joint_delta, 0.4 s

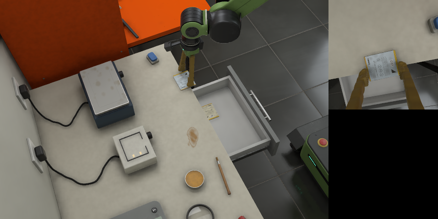R joints 24 51 134 3 83 -25, 821 -335 787, 11 0 -99, 0 -100 0, 65. Torso joints 229. Camera 1169 536 1982, -15 -53 -83, -93 37 -7

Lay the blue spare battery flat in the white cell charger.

R516470552540427488526
